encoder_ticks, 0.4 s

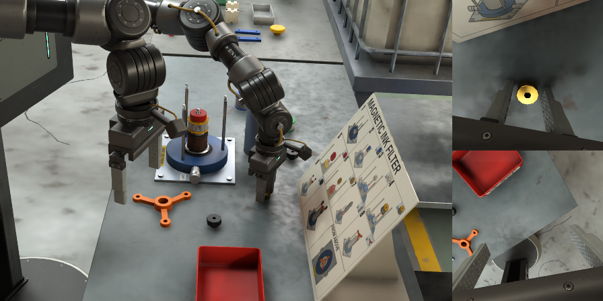R joints 132 24 -129 89 -71 38 148, 563 -266 283, 0 0 -100, 0 -100 0, 110. L joints 93 2 -126 47 -64 26 133, 666 161 13, 0 0 -100, -11 -99 0, 38. Torso joints 662. Base. Camera 1044 -1108 947, -30 79 -53, 92 39 5
3552,2319,575,3062,1236,2484,3734,110,3106,2074,611,2578,1319,2349,3561,38,662,0,0,2048

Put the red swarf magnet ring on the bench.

3553,2319,576,3063,1236,2483,3735,110,3147,2092,633,2625,1288,2346,3562,54,662,0,0,2048
